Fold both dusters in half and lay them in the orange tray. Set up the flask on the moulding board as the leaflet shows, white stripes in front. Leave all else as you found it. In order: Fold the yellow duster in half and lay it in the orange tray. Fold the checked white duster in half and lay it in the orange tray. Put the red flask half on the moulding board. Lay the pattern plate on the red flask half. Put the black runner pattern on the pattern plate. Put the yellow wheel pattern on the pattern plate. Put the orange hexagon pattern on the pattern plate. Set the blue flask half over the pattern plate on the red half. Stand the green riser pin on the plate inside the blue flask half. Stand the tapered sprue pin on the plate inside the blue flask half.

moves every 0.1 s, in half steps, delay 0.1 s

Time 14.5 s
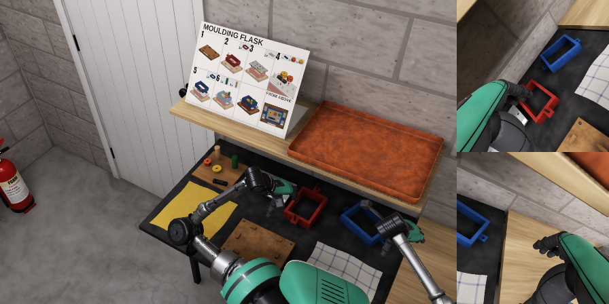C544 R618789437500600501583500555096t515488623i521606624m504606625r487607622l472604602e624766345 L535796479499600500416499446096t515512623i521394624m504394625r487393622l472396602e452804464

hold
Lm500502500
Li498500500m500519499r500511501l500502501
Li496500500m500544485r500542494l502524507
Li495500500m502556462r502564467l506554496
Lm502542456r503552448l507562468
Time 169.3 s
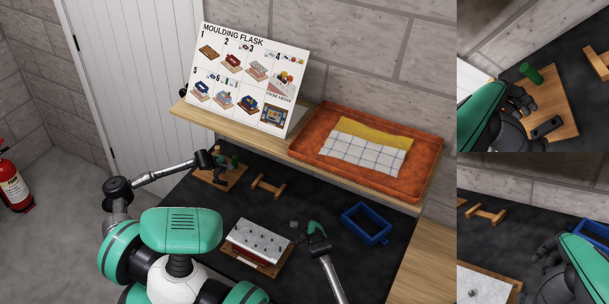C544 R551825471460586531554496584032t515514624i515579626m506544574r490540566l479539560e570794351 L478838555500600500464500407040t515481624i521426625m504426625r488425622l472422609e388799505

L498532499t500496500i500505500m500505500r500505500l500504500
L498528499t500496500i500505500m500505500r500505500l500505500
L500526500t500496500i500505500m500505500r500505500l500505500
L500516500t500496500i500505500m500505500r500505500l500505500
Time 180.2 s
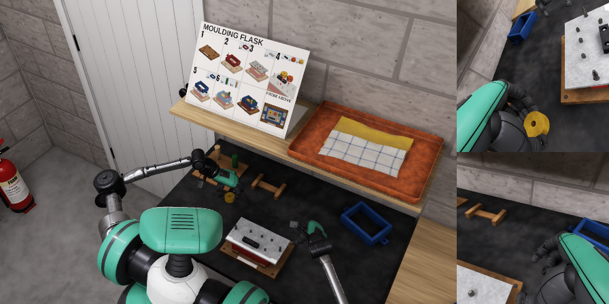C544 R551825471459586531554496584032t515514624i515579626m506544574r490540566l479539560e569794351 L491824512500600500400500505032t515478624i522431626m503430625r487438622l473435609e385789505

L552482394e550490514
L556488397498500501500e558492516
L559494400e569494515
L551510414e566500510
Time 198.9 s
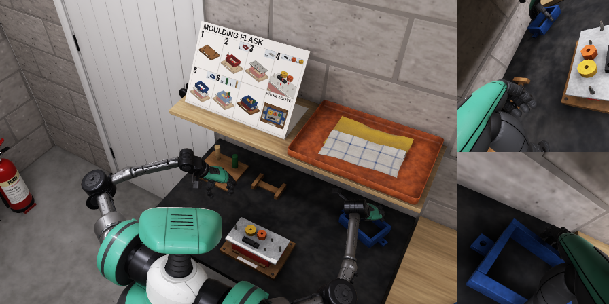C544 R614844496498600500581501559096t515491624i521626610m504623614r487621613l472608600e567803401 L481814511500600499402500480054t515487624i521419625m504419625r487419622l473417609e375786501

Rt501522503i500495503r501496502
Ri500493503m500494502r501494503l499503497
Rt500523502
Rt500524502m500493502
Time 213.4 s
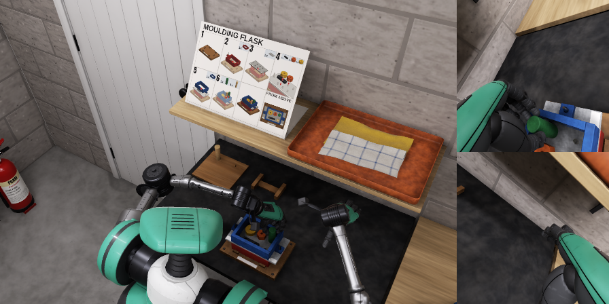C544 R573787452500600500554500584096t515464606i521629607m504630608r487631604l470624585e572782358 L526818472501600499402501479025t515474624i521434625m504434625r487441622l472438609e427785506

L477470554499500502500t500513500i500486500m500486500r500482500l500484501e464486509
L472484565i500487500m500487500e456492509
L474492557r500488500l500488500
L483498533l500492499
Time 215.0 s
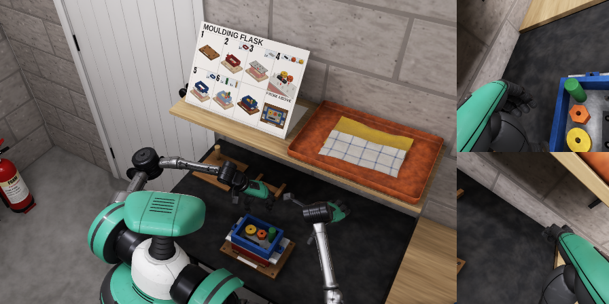C544 R562787454500600501563500578096t515464606i521629607m504630608r487631604l470624585e553782360 L514814493500600500400499491053t515487624i521419625m504419625r487419622l472417609e415784525

B512558459
B510550465
B507539473
B505525483
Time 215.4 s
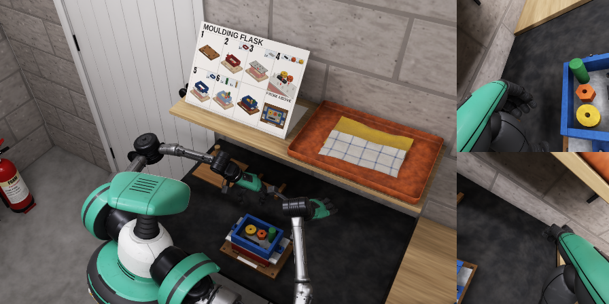C544 R552787458500600500571500570096t515464606i521629607m504630608r487631604l470624585e532782365 L508814501500600499400500501053t515487624i521419625m504419625r487419622l472417609e414784545

B502511492
hold
hold
hold
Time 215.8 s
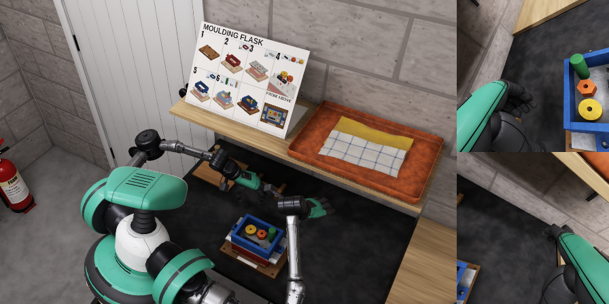C544 R551788457500600501573500569096t515464606i521629607m504630608r487631604l470624585e527782367 L508814502499600500400499504053t515487624i521419625m504419625r487419622l472417609e414784550

hold
hold
hold
hold
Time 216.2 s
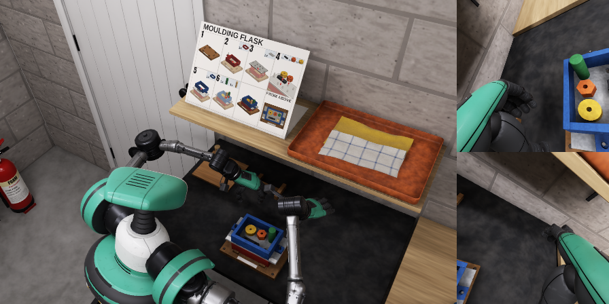C544 R551787458500600500573500569096t515464606i521629607m504630608r487631604l470624585e527782367 L508814503499600499400500504053t515487624i521419625m504419625r487419622l472417609e414784550

hold
hold
L497502503
L486512519
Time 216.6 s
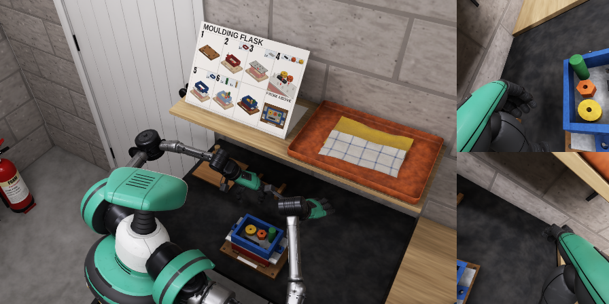C544 R551787458500600501573500569096t515464606i521629607m504630608r487631604l470624585e527782367 L508814503499600500400500504053t515487624i521419625m504419625r487419622l472417609e414784550

L474524541
L460526570
L451520592
L448514606
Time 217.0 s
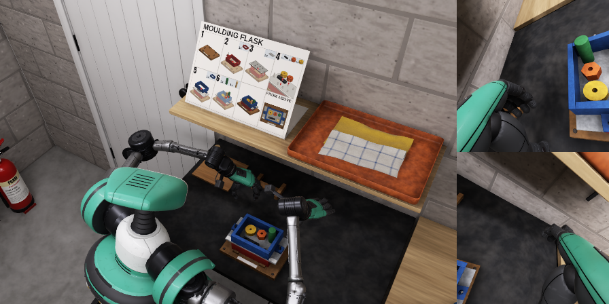C544 R551787458500600501573500569096t515464606i521629607m504630608r487631604l470624585e527782367 L501818515500600500400500504053t515487624i521419625m504419625r487419622l472417609e402788554

L450512606e414506511
L454512607e421502507
L455508610e429502503
L457510610e440504500
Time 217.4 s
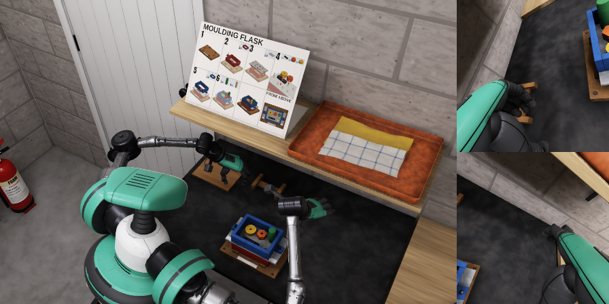C544 R551787458500600501573500569096t515464606i521629607m504630608r487631604l470624585e526781367 L492821534500600499400500504053t515487624i521419625m504419625r487419622l472417609e390788555

L461506612
L463508612
L463508612
L465508613
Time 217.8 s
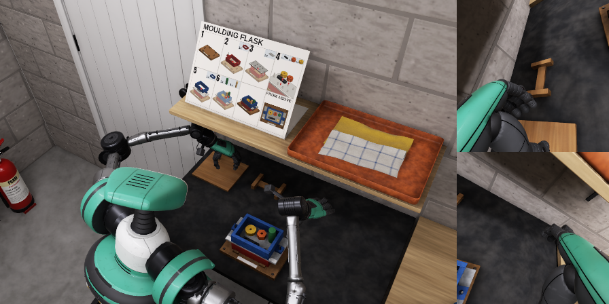C544 R551787458500600501573500569096t515464606i521629607m504630608r487631604l470624585e527782367 L485822556500600499400500504053t515487624i521419625m504419625r487419622l472417609e379789555

L466506613
L471504612
L472502608502502499500e508498500
L477498589e514494502
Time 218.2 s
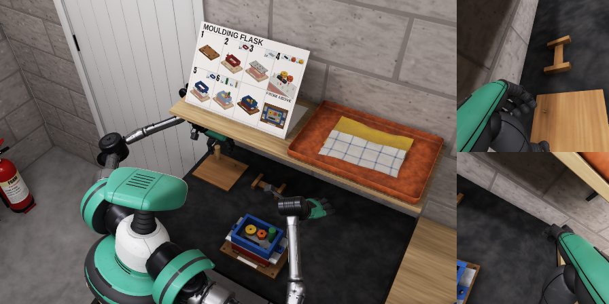C544 R551787458500600501573500569096t515464606i521629607m504630608r487631604l470624585e527782367 L478823579500600499400500504053t515487624i521419625m504419625r487419622l472417609e377791555

L484492566e516492502
L490494535
L499496512500500500500
L500498500
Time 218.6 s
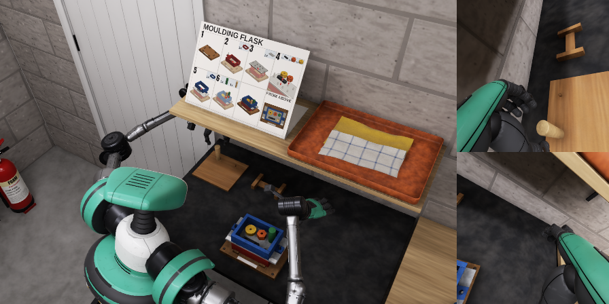C544 R551787458500600500573500569096t515464606i521629607m504630608r487631604l470624585e526781367 L476823591501600500400501505053t515487624i521419625m504419625r487419622l472417609e380790555

hold
hold
L498516501t500494500i500506500m500506500r500506500l500506500
L498532501500498500500t500488500i500511500m500511500r500512500l500511500
L498542501t500488500i500512500m500512500r500512500l500512500
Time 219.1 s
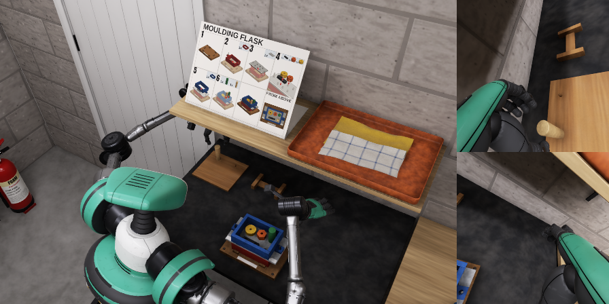C544 R551787458500600501573500569096t515464606i521629607m504630608r487631604l470624585e526781367 L475825591501600500400501505048t515485624i521422626m504422626r487422622l472420609e379791555

L498536499t500489500i500512500m500513500r500513499l500512500
L500522500t500491500i500511500m500511500r500506499l500510500
Lt500492500i500506500m500506500r500506500l500505500
Lt500497500i500504500m500503500r500504500l500504500
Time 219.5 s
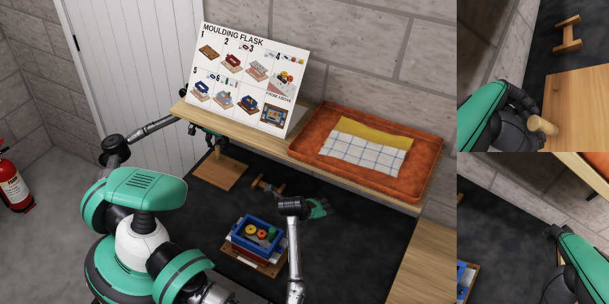C544 R551787458500600500573500569096t515464606i521629607m504630608r487631604l470624585e526781367 L475831591501600499400501504021t515472624i521436626m504437626r487435621l472435609e379792555

Lt501496499i500503499m500502499r500507500l500506500
Lt501490497i500507498m500504498
Lt502484495i499509497m500505498
hold
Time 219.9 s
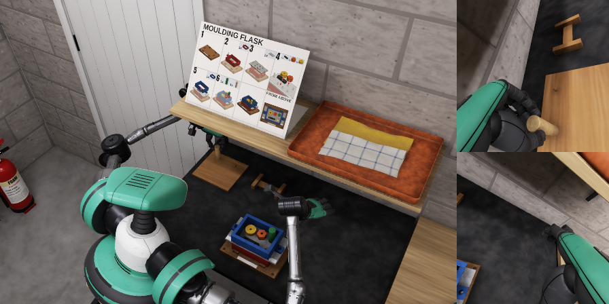C544 R551787458500600501573500569096t515464606i521629607m504630608r487631604l470624585e526781367 L475831591501600500400501504019t515471624i521437626m504438626r487442621l472440609e379792555

Lt501484495i499511497m501507498r500503500l501502500
hold
L498492499
L498478499
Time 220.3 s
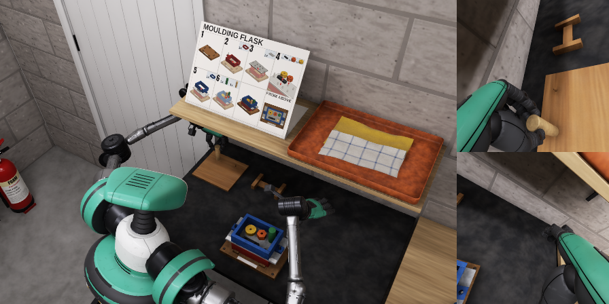C544 R551787458500600501573500569096t515464606i521629607m504630608r487631604l470624585e526781367 L475831591501600500400501504018t515470624i521437626m504438626r487445621l473443609e379792555

L499474483
L496482453
L492490423
L490488402
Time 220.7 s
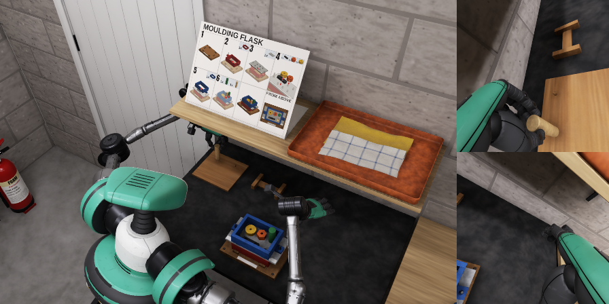C544 R551787458500600500573500569096t515464606i521629607m504630608r487631604l470624585e526781367 L475827585501600500400501504018t515470624i521437626m504438626r487445621l473443609e374791554

L493484390
L496480387e469488493
L499480385499502502500e478484496
L501478386499504502500
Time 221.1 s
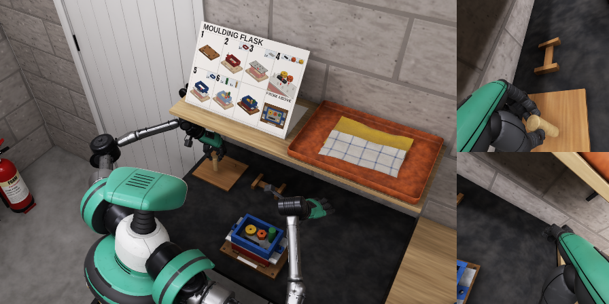C544 R551787458500600500573500569096t515464606i521629607m504630608r487631604l470624585e526781367 L473824566501600500400501504018t515470624i521437626m504438626r487445621l473443609e368790553

L505478385498506499500
L508474388498506499500
L510474389498506499500
L515472388500508500500
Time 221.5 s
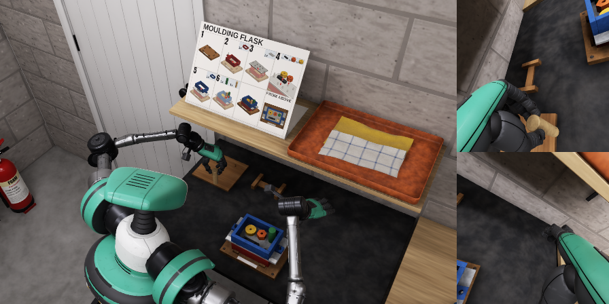C544 R551787458500600500573500569096t515464606i521629607m504630608r487631604l470624585e527781367 L474820544500600500400500507018t515470624i521437626m504438626r487445621l473443609e368788553

L517474386500510500500
L521472387498512501500e559488510
L524472390498512501500e570484509
L528470392498512499500e579482505
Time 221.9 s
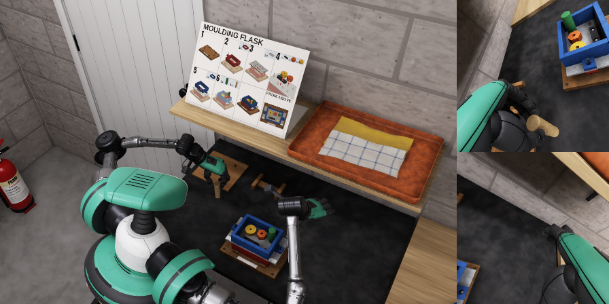C544 R551787458500600500573500569096t515464606i521629607m504630608r487631604l470624585e527781367 L477815521500600500401500513018t515470624i521437626m504438626r487445621l473443609e377787555

L532472393500514500500e591484500
L538470394500514500500e599480494
L543470396500516500500e606478486
L549470399498516499500e606478478
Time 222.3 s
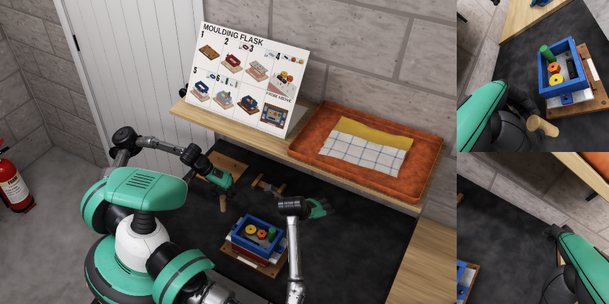C544 R551787458500600500573500569096t515464606i521629607m504630608r487631604l470624585e527782367 L484808497500600500403500523018t515470624i521437626m504438626r487445621l473443609e400782554

L554470403498518499500e607476467
L561472407498518499500e605476459
L570474412501520498500
L577478418501520498500
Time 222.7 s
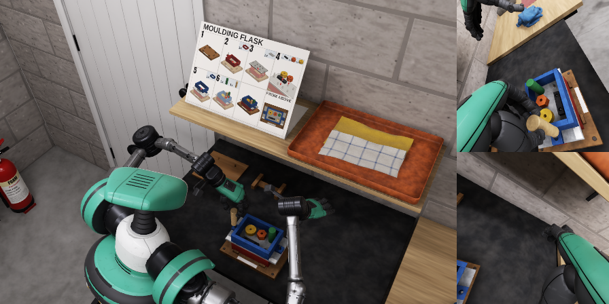C544 R551787458500600500573500569096t515464606i521629607m504630608r487631604l470624585e527782367 L494803480499600499406499534018t515470624i521437626m504438626r487445621l473443609e416778549

L584486428499520498500
L593498441498522499500
L584516459498520499500
L560534479499516498500
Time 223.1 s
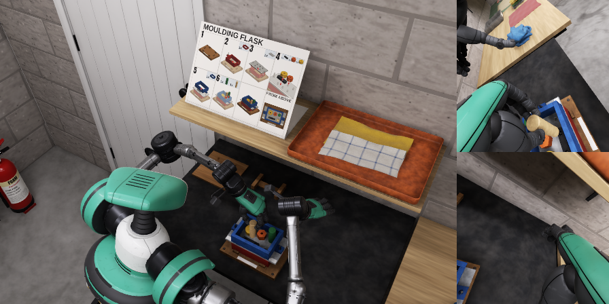C544 R551787458500600500573500569096t515464606i521629607m504630608r487631604l470624585e527782367 L513801464499600499413499549018t515470624i521437626m504438626r487445621l473443609e438777534

L533534495499510498500e514516487
L512518501501506498500
hold
hold
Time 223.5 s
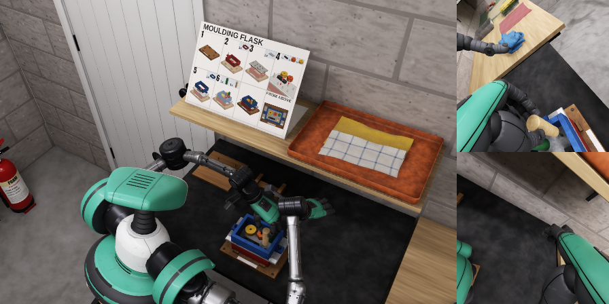C544 R551787458500600500573500569096t515464606i521629607m504630608r487631604l470624585e526781367 L519806462499600499416500555018t515470624i521437626m504438626r487445621l473443609e440779532

L499500502
hold
hold
hold
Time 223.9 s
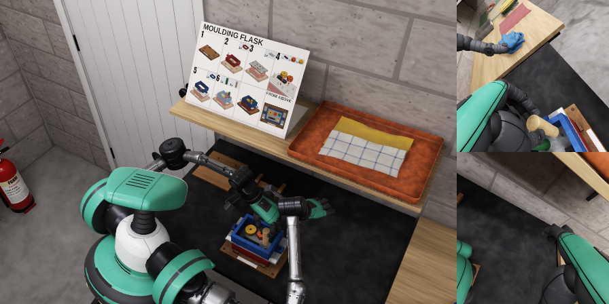C544 R551787458500600500573500569096t515464606i521629607m504630608r487631604l470624585e526781367 L519806462499600499416500555018t515470624i521437626m504438626r487445621l473443609e440779532

L499498502
Lt500485496i500511496m500507497
hold
hold
L498502499499500498500
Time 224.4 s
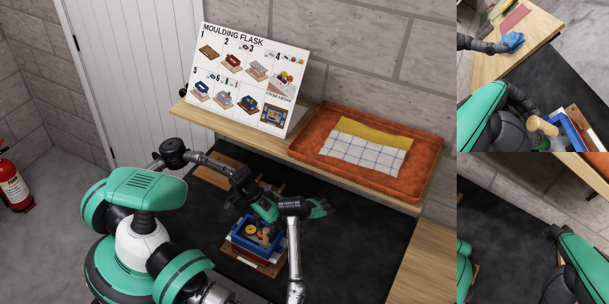C544 R551787458500600501573500569096t515464606i521629607m504630608r487631604l470624585e526781367 L519806462499600499416500555018t514471624i522439625m504438626r487445621l473443609e440779532

L496508501497500495500t501487497i499508498m501506498
L496516501498500493500t501489497i499506498m500505498
L498522501t502489497
L498530499m500505498
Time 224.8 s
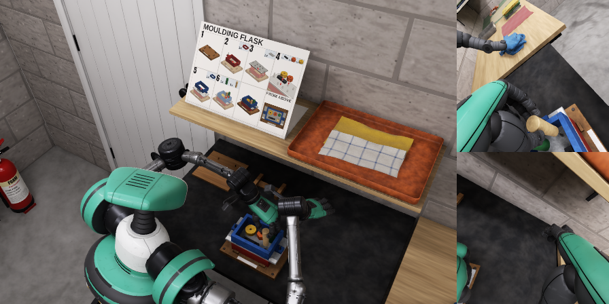C544 R551787458500600501573500569096t515464606i521629607m504630608r487631604l470624585e526781367 L519808462503600498416503554018t514471624i521438626m504438626r487445621l473443609e439781534

L500534500
L500530500
L500524500
L498522499
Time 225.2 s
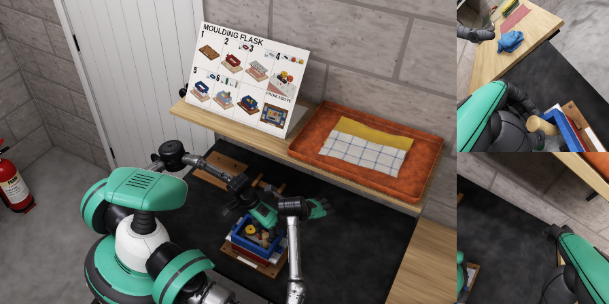C544 R551787458500600501573500569096t515464606i521629607m504630608r487631604l470624585e526781367 L519814462503600498416503555018t514471624i521438625m504438626r487445621l473443609e438784534

L498520499
L500514500
hold
hold
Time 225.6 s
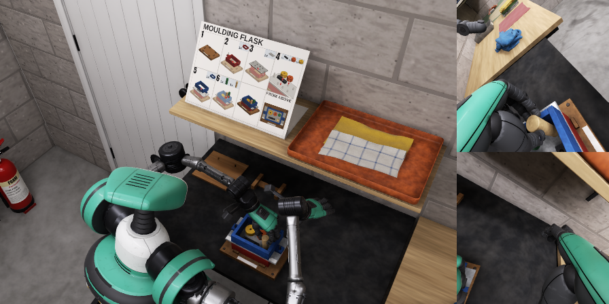C544 R551787458500600501573500569096t515464606i521629607m504630608r487631604l470624585e526781367 L519817462503600498416504555018t515471624i521438625m504438626r487445621l473443609e438786535

Lt501487497i499508498
Lt501485496i499509498m501506498
L500500500t501492498i500505499m500503499
Lt500501500i501500500m500501500
L500498500i500499500m500499500r500499500l500499500
L500496500t500502500i500498500m500498500r500498500l500498500
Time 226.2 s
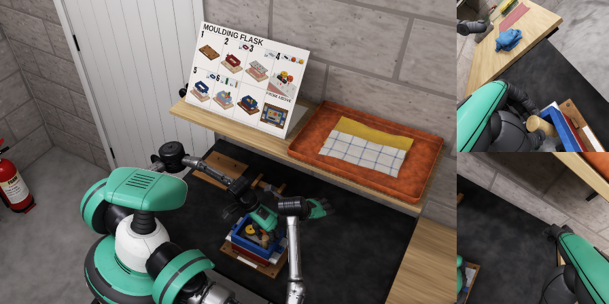C544 R551787458500600501573500569096t515464606i521629607m504630608r487631604l470624585e526781367 L519817462503600498416504555019t515472624i521438626m504438626r487445621l473443609e438786535

L500486500500498500500t500502500i500498500m500497500r500497500l500497500
L498470501t500503500i500497500m500497500r500496500l500496500
L489458518500492500500t500507500i500491500m500491500r500490500l500489500
L477454545500482500500t500512500i500487499m500486499r500480500l500484501e469472529
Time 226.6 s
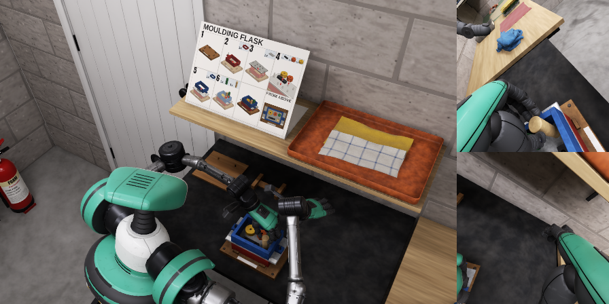C544 R551787458500600501573500569096t515464606i521629607m504630608r487631604l470624585e526781367 L519814463503600498416503554026t514475624i521434626m504435626r487442621l473439609e437784535

L463452573500472500500t500516500i500483499m500484499r500476500l498481501e448470544
L455452587500466500500t501517500i500482500m500482500r501481501l499478499e435472548
L451452594500464500500t501517500i500483500m500483500r500480500l500480496e429474545
L448456596500464500500t500510500r500487500
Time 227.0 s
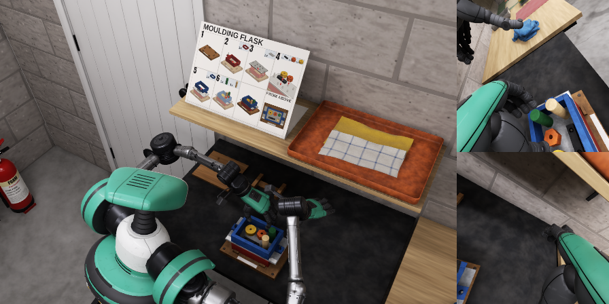C544 R551787458500600501573500569096t515464606i521629607m504630608r487631604l470624585e527782367 L513806475503600498408504539058t515490625i521417625m504418625r487418622l471418610e429779542

L453466587500468500500t500505500
L464474571502474501500
L477484545501482502500
L490492520
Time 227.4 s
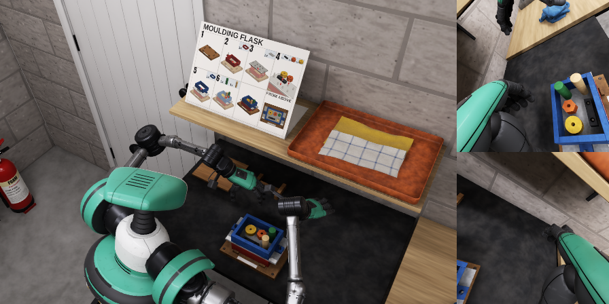C544 R551787458500600500573500569096t515464606i521629607m504630608r487631604l470624585e526781367 L503798494504600500401504516080t515501625i521406625m503406625r487406622l473408608e414776550

hold
hold
hold
hold
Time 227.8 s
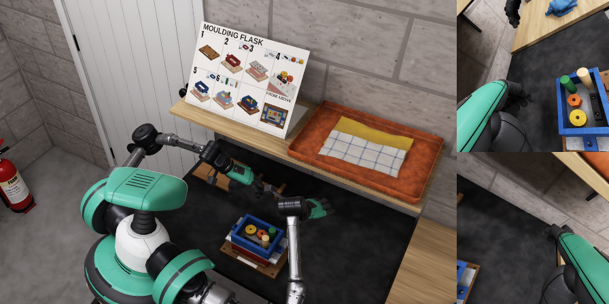C544 R551787458500600501573500569096t515464606i521629607m504630608r487631604l470624585e526781367 L502798495503600500401503514080t515501625i521406625m503406625r487405622l473408608e414776550

hold
hold
hold
hold
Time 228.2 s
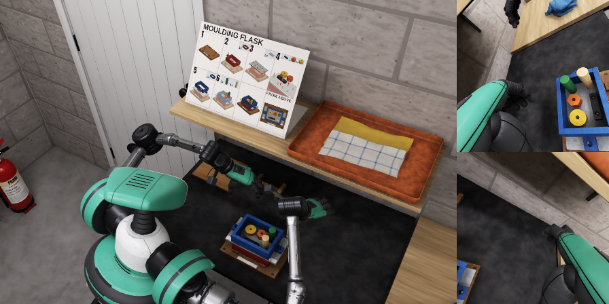C544 R551787458500600501573500569096t515464606i521629607m504630608r487631604l470624585e526781367 L502798495503600500401503514080t515501625i521406625m503406625r487405622l473408608e414776550

hold
hold
hold
hold
